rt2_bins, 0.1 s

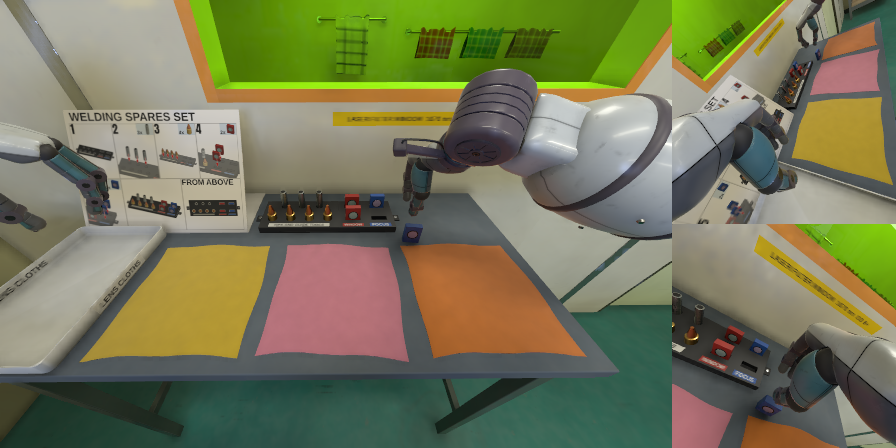R 701 -175 110, 9 0 -100, 99 -9 9, 27, tips 21 34 154, 30 82 155, 6 82 155. L 567 447 182, 0 0 -100, -66 75 0, 50, tips 21 -23 153, 30 -93 155, 5 -93 154. Base. Head 0 40. Camera 273 0 401, 77 0 -64, 0 -100 0

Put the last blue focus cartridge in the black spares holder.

0 126 126 117 129 128 126 197 128 128 128 128 128 128 128 128 128 128 128 128 128 128 128 148 128 128 128 128 128 128 128 128 128 128 128 128 128 128
